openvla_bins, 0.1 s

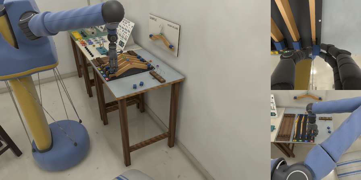R -184 -165 1651, -5 86 50, 37 48 -79, 18, tips 0 -20 176, 15 21 178, -15 20 178. Base. Camera 1651, -4 -84 -54

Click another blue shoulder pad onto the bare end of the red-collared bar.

127 128 129 128 126 128 6 128 128 128 128 128 128 128 128 128 128 128 128
